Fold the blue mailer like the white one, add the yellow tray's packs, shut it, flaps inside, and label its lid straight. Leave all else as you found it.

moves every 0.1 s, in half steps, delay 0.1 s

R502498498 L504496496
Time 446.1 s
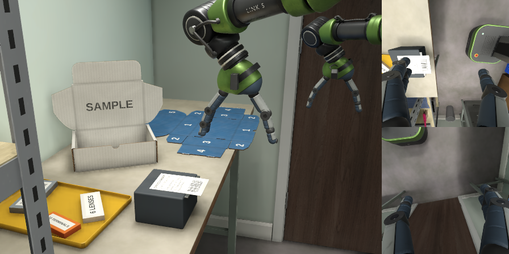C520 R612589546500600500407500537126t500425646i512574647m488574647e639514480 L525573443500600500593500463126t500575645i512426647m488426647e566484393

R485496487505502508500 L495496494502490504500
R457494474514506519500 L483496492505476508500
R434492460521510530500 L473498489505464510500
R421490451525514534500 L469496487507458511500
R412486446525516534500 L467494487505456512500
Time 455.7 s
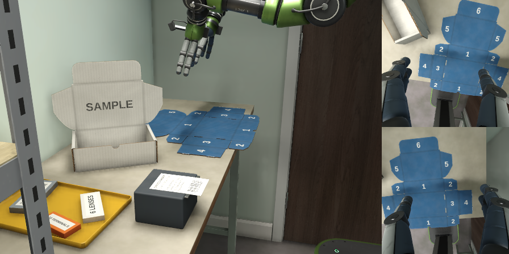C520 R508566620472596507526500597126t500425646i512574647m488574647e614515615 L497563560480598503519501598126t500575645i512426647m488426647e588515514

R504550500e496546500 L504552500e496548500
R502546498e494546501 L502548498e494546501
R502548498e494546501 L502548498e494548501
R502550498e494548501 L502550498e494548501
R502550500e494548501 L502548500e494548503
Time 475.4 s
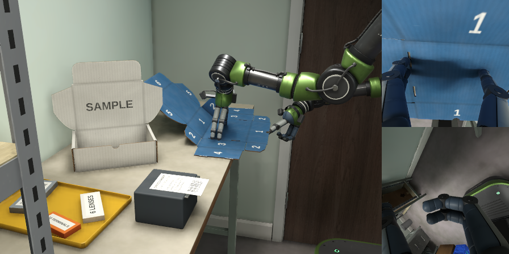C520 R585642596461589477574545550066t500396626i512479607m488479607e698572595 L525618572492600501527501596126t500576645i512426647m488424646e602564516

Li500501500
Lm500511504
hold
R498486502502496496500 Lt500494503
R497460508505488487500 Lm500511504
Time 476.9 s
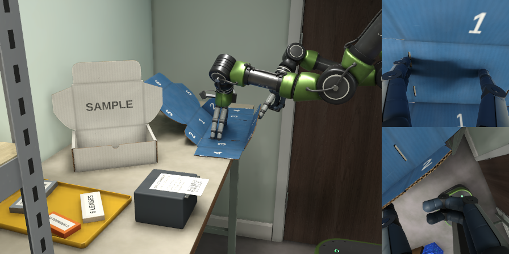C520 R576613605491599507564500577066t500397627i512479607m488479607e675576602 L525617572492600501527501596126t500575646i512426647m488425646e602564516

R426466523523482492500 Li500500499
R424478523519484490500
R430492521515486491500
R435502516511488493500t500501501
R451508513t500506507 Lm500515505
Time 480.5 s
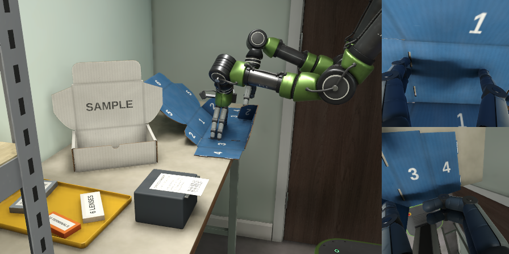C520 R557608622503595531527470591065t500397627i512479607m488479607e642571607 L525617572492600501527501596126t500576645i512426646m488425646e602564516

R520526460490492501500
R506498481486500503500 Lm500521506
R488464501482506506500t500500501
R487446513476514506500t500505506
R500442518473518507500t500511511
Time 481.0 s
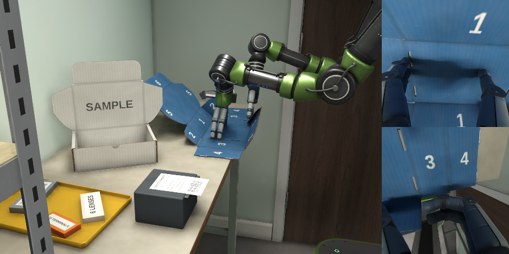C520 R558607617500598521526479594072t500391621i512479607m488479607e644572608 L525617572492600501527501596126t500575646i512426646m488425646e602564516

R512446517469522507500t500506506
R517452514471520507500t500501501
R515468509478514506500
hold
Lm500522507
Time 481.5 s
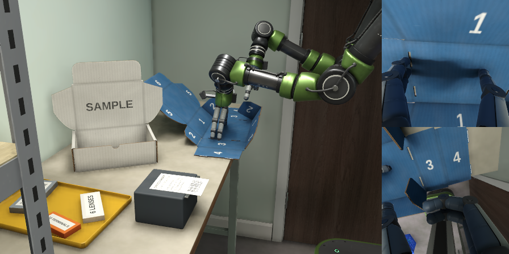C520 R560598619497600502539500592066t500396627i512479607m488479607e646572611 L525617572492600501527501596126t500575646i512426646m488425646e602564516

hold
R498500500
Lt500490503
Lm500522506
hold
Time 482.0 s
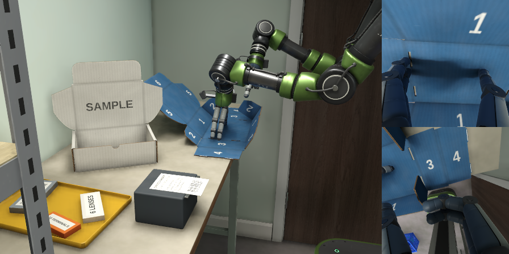C520 R560597619496600501539501592066t500396626i512479607m488479607e646572611 L525617572492600501527501596126t500575645i512426646m488425647e602564516

L505506493t500490504
L505478493502496498500
L509454489504488496500m500521505
L514438483505474493500m500513503
L518434474505464491500t500505498m500491498
L521442468507458489500t500508496m500482495
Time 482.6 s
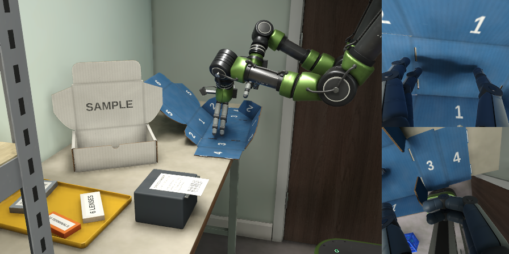C520 R559598620497600501539500592066t500396626i512479607m488479607e646572611 L527610570495600502518499598113t500566649i512426646m488446652e605566514

L515456464509458485500t500508497m500482495
L504470461512458483500t500505498m500489496
L494480458514460481500
L485486453518462478500
L483488451520464478500
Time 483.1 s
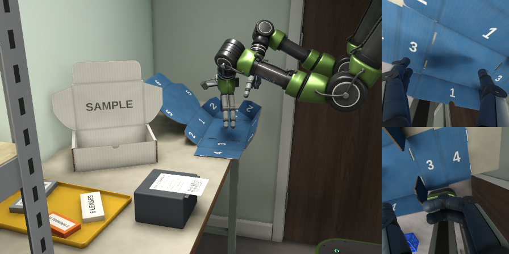C520 R560597619496600501539500592066t500396626i512479607m488479607e646572611 L528602562505599510486491599126t500575646i512426646m488427647e607568509

L483492451520464478500
R487498487504500500500 L483492451520464478500
R459498466510496501500 L483492453520464478500
R433498446516492502500 L483492451520466478500
R420498437518490504500 L483492451520466478500
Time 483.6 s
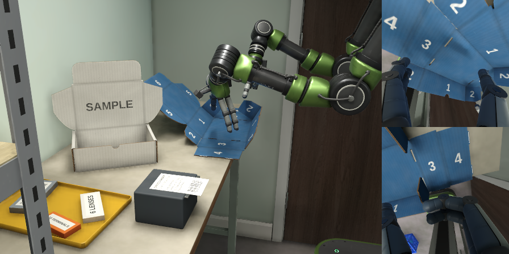C520 R555597616496600504538497592066t500396626i512479607m488479607e641571609 L525600552517594528458481589126t500575645i512426646m488426647e606568503

R417498434520490504500 L483494451520464478500
R417498434520490504500 L483492451520464478500
R428512443516492504500 L485492453520464478500
R446540457513494505500 L485492453520464478500
R469566475 L485492453520464478500
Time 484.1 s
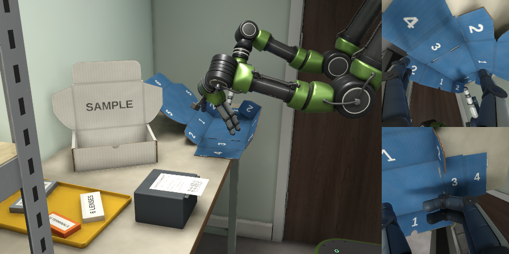C520 R538598603494598518532485594066t500396626i512479607m488479607e629566604 L521599542522585548433478571126t500575645i512426646m488426647e606569497

R487580489 L484492455520464478500
R498580498 L482496460520464478500
R502570500 L477504468520464480500
R502556500 L470516483520464480500
R502544500 L462530498520464482500
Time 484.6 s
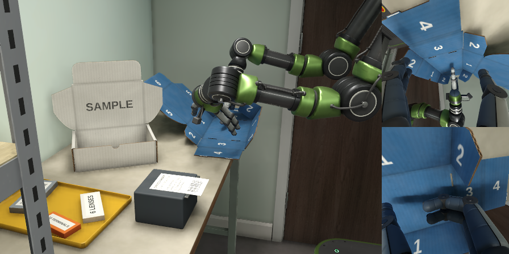C520 R535614601492598520531483594066t500396626i512479607m488479607e631567604 L516598534520573566413482546126t500575645i512426646m488426647e607569493

R502530502 L457538510520464482500
L455542516520462482500
R504510502502500500500t500502502 L458544528521466484500
Rt500505505 L468548547519472484500
Rt500507507 L482544564513486485500
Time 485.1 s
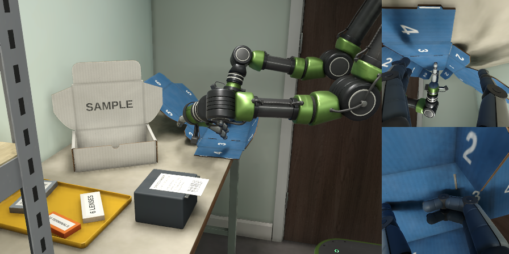C520 R535619601491598519531485594068t500395625i512479607m488479607e631567604 L507606537510559580402490519126t500575645i512426646m488426647e604568494

Rt500509508 L495536579504502484500
L505522578499510488500
Rt500507506 L515512569498508498500
Rt500506505 L521502554499496512500
L528494538502486524500
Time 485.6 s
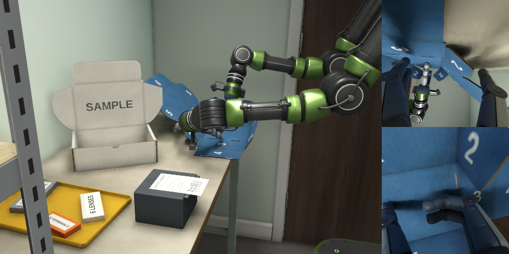C520 R534619601491598518531486594065t500397627i512479607m488479607e631567604 L506612552514555582402497519126t500575645i512426646m488426647e602567498

Rt500507507 L534488521503482534500
Rt500509508 L537482507504486542500
Rt500510509 L536488501502492542500
L530500499503498536500
Rt500507506 L520508500502500526500
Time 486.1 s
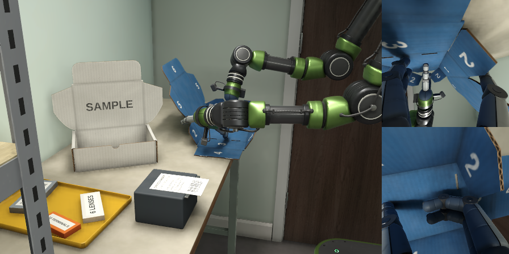C520 R534618600490598518531486594064t500399629i512479607m488479607e631567604 L512610555492555583405471509126t500575645i512427646m488426647e620573498

Rt500503503
Rt500499500 L507518505499500510500
Rt500497497 Li500495499
R502508504t500495496
Rt500496496 Li500494499
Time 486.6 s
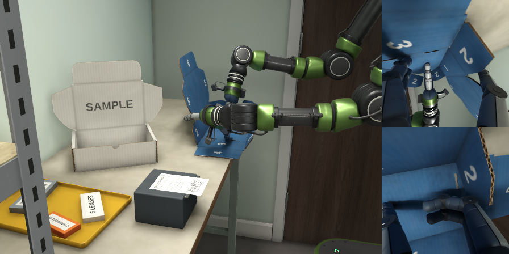C520 R535619601491598518531486594067t500395625i512479607m488479607e631567604 L514609555489553584406466509126t500575645i512429647m488426647e621574498

Rt500498498 Lt500501500
R502496500t500518514i500516521m500516521 Li500493498
R502456500t500558523i500576540m500576540
R502410502t500566521 Li500492497
R502380504t500556511
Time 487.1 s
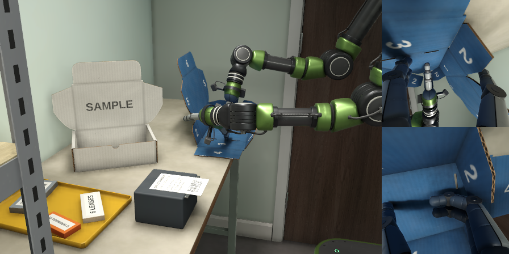C520 R535615601491598519531485594075t500422641i512513641m488513641e631567604 L513609555489553584406467509126t500576645i512429648m488426647e621574498

R505368506500500500500t500516501i500528500m500528500 Li500491496
R526394522490506501500t500491500
R553430545476512504500t500484500 Lt500499500
R572472563466516505500 Li500490495
R583498574461518508500i500501500
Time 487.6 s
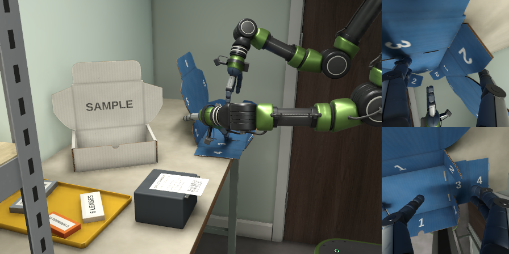C520 R540593605490599512535492593096t500445646i512557646m488557647e634568607 L513609555489553584406467509126t500575646i512428648m488426647e621574498

R588514576459520508500
R588520576459520508500t500499500 Li500489495
R588522576459520508500 L509518505499502510500t500501500
R585524574459520510500
R579532567459522512500 Li500488495
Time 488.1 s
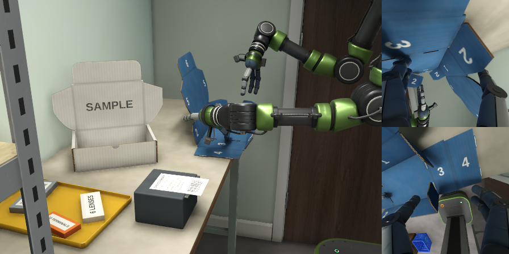C520 R559596621484597483548523585100t500441645i512558646m488558647e652574612 L513609555489553584406466509126t500575645i512428647m488426647e621574498

R570542556461524516500
R556556543466526519500
R545568534470526523500 Li500487495
R539574526472526527500 Lt500499500
R534576523472526527500
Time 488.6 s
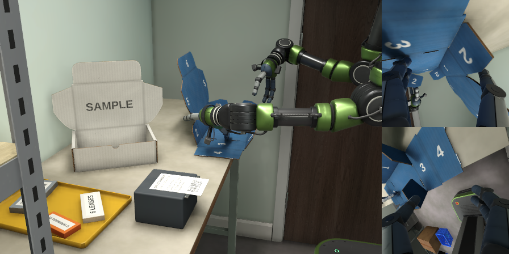C520 R571607631465586462556551565100t500441645i512558646m488558647e667576607 L513609555489553584406466509126t500576645i512428647m488426647e621574498

R534580523472528527500 Li500486494
R532586523472526527500
R526600520478522524500
R513610515484514518500 Li500485493
R485596509489508511500 Lt500501500
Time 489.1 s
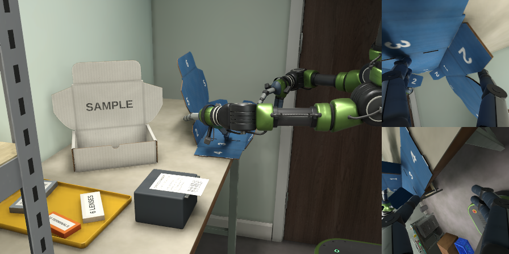C520 R577626636442568455553573542100t500441645i512558646m488558647e670576605 L513609555489553584406466509126t500574646i512428648m488426647e621573498

R460566506
R460512502 Li500484493
R476464500504500498500
R484430500505498491500 Li500484492
R482418500503500486500
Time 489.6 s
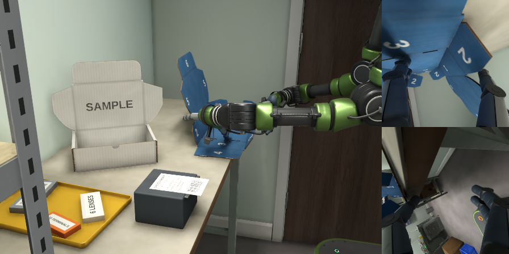C520 R572632637440565454552576539099t500442646i512558646m488558647e667576608 L513609555489553584406466509126t500575646i512427648m488426647e621573498

R481420494496506476500t500498500
R485430487487514471500 Li500484491
R490440481483520467500t500497500
R496448476479524468500t500496499 Li500483491
R497452472477524470500
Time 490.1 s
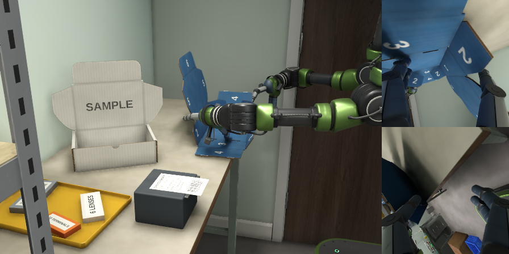C520 R569617634449573454568567531099t500442646i512558646m488558647e670576604 L513609555488553584406466508126t500576646i512427647m488426647e621574498

R497456470475526472500t500497499
R495460468472524477500 Lt500500499
R493466465470524479500
R490472461468524483500t500499500
R488474459466524485500
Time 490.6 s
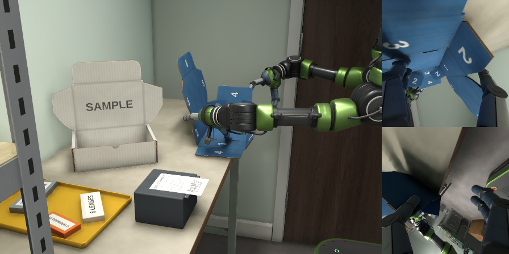C520 R568609628455572448583555504101t500440645i512558646m488558647e674576601 L513609555489553584406466508126t500575645i512427646m488426647e621573498

R488476457465524487500t500499500 Li500483492
R488478455465526489500t500499500
R485480453465526489500 Lt500500501
R485482453465526491500
R483486451465526493500t500501500
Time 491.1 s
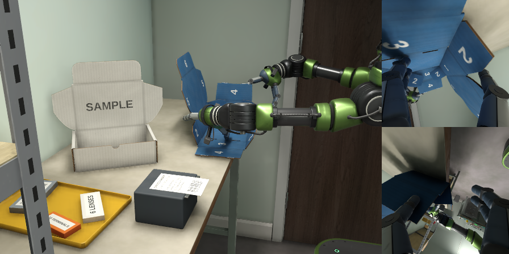C520 R565604618450562439586544474101t500440645i512558646m488558647e679576597 L513609555489553584406466509126t500576645i512426647m488426647e621573498

R483490447466528497500
R483494443468530501500
R483498445472530503500
R488500461480522504500 Lt500498501
hold
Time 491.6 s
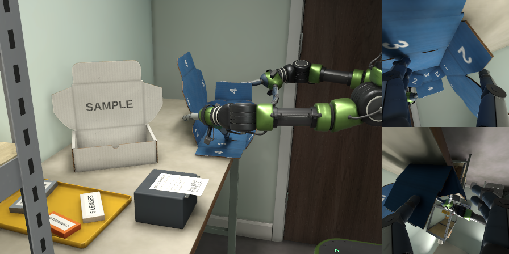C520 R561602607438548438578534447101t500440645i512558646m488558647e688575595 L513609555488552584406466508126t500576645i512426647m488426647e621574498

hold
Lt500498500i500483491
hold
Rt500501500
hold
Rt500502501 Lt500497499
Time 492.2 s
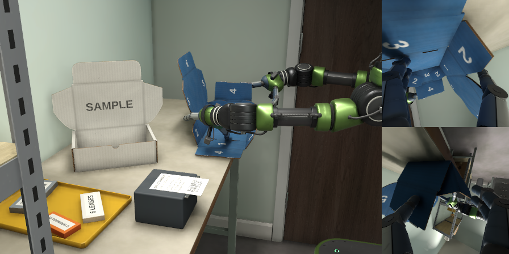C520 R560602605435545439576533444101t500440645i512558646m488558647e688575595 L513609555489553584406466509126t500573646i512426646m488426647e621573498

Lt500491502
Lt500491502
hold
hold
Lt500496500
Lt500496500
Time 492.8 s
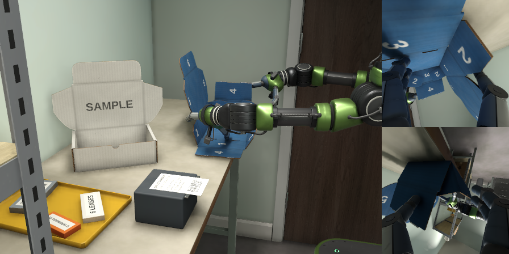C520 R560602605435545439576533444100t500441646i512558646m488558647e688575595 L513609555488553584407466509121t500565647i512426646m488426647e621573498

Lt500496500
hold
Rt500501500
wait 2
Lt500490500
Rt500502499 Lt500489500
hold
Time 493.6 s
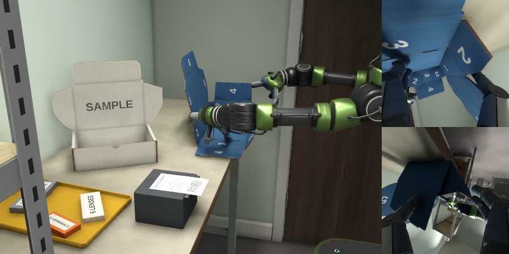C520 R560602605435546439576533444100t500441645i512558646m488558647e688575595 L513609555489553584407466509111t500555647i512426646m488426647e621573498

hold
Rt500501500
hold
Rt500500501
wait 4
Lt500486499
Lt500484499
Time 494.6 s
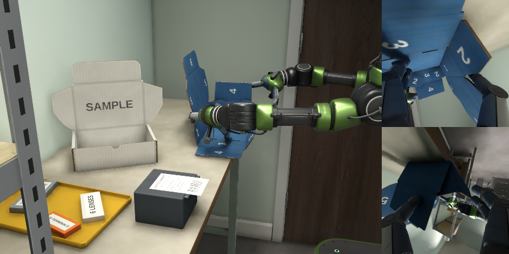C520 R560602605435546439576533444100t500441645i512558646m488558647e688575595 L513609555489553584407466509106t500549647i512426646m488426647e621573498

hold
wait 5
Rt500500501
hold
hold
hold
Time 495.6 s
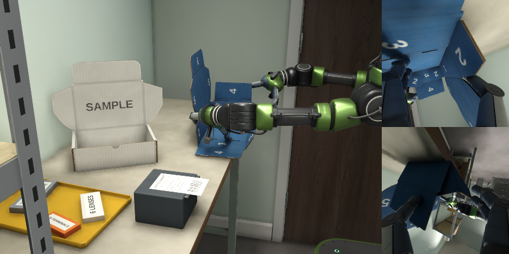C520 R560602605435546439576533444100t500441646i512558646m488558647e688575595 L513609555488553584407465509095t500538646i512426646m488426647e621573498

Rt500500499
hold
Lt500483499
hold
hold
hold
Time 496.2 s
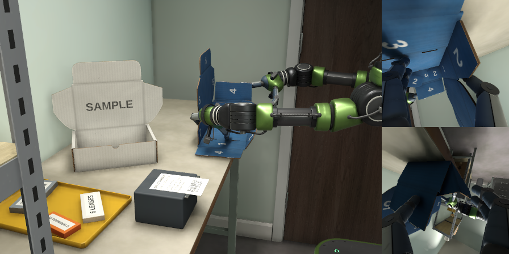C520 R560602605435546439576533444100t500441645i512558646m488558647e688575595 L513609555488553584407465509083t500526646i512426646m488426647e621573498

hold
hold
hold
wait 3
R476498502502496500500
R452498507502494500500
